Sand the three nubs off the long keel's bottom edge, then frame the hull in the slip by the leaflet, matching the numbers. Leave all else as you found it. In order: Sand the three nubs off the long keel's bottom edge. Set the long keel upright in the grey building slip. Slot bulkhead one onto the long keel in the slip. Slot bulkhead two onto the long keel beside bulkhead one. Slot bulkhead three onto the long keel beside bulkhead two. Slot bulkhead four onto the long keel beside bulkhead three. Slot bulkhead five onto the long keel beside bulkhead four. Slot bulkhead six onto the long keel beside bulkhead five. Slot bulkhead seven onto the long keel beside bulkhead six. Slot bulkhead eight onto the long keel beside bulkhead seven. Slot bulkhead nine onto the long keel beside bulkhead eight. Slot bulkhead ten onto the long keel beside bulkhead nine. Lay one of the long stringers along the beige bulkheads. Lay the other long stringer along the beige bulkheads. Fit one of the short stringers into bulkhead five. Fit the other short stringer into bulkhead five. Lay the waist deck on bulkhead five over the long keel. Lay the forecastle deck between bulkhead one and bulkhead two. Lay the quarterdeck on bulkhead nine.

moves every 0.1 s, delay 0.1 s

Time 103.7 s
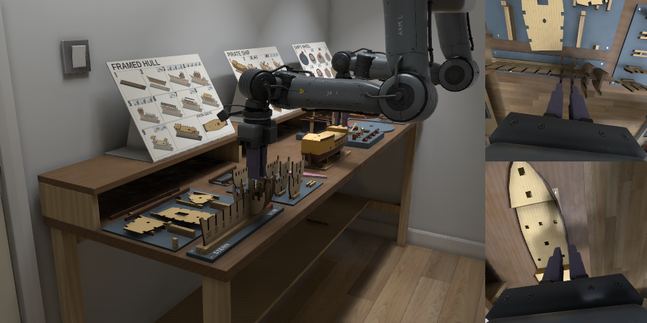C516 R584585654500600499586500449016e657535600 L509586520500600500564500577016e581535483

L507499519501519500500
L507501521500519500500
L507501522500519500500
L509502524500518500500
L509503525500518500500
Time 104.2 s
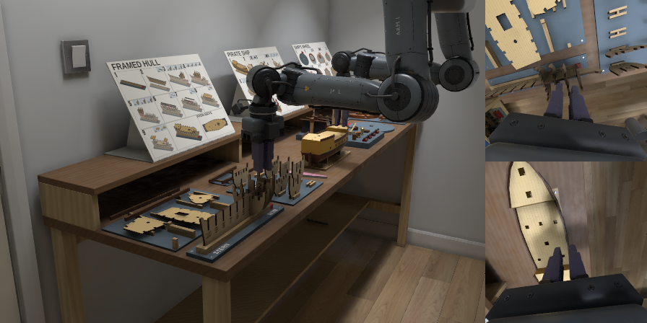C516 R585585654500600500586500449016e657535600 L513586531500600500587500550016e581535484

L507504521501519500500
L506503517501519500500
L507503516500518500500
L506503516500518500500
L506504517500519500500
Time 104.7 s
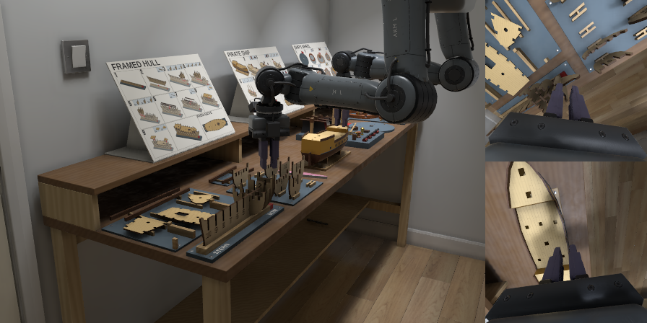C516 R585585654500600500586500449016e657535600 L517588543500600500599500512016e581536487

L506504518500519500500
L506504518500518500500
L506504519500518500500
L507505519500518500500
L507505519501518500500
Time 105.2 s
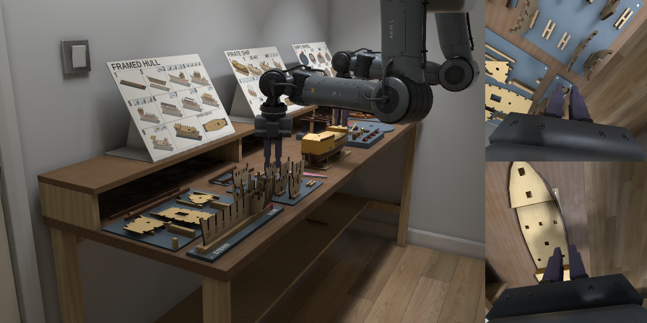C516 R585585654500600500586500449016e657535600 L520591552500600499598500480016e580537491

L507504519501518500500
L507504519500518499500
L505504515500514500500
L504503510500510500500
L502501504500505500500
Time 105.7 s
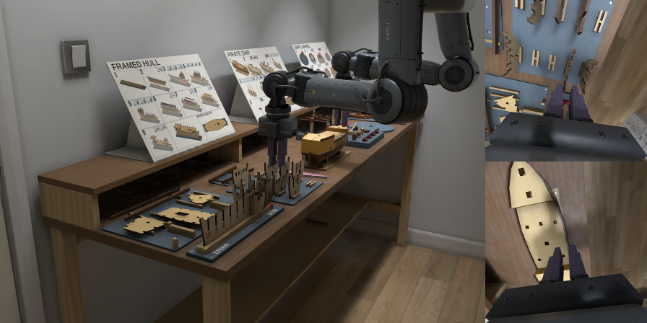C516 R585585654500600500586500449016e657535600 L524593562500600499586499450016e580537495

hold
hold
hold
L500500501
hold
L500500500
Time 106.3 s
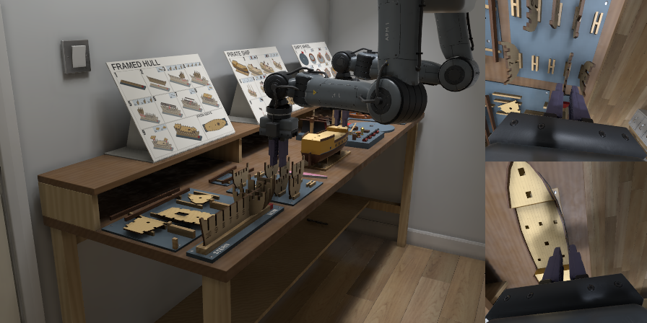C516 R585585654500600499586500449016e657535600 L524593562500600500586500449016e580537495

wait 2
L500510500500501500500
L500519500
L501522500
L500522500
L500520500
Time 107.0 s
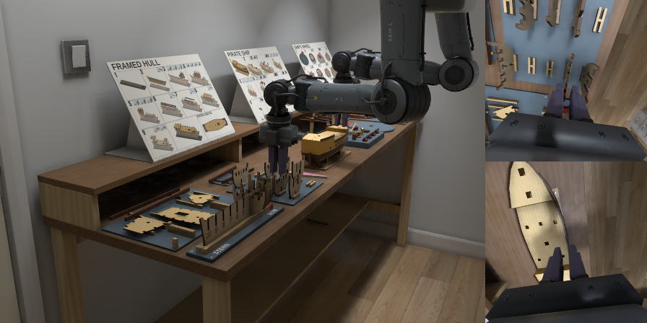C516 R585585654500600500586500449016e657535600 L524601562500600500586500448016e584538500

L500516500
L500509499
hold
L499500500
hold
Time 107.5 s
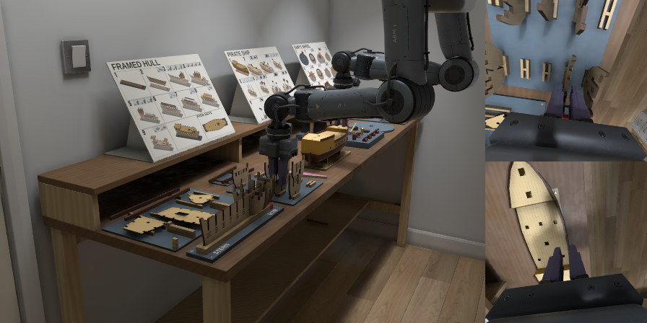C516 R585585654500600500586500449016e657535600 L524607562500600500585500448016e586538502

L500499501500500500484
hold
L500500500
hold
hold
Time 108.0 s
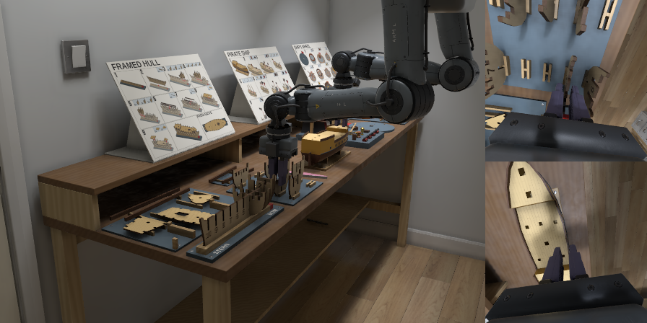C516 R585585654500600499586500449016e657535600 L524607562500600500585500448005e586538502

hold
hold
hold
L500487499
L499474497500499500500
L496467491500494500500
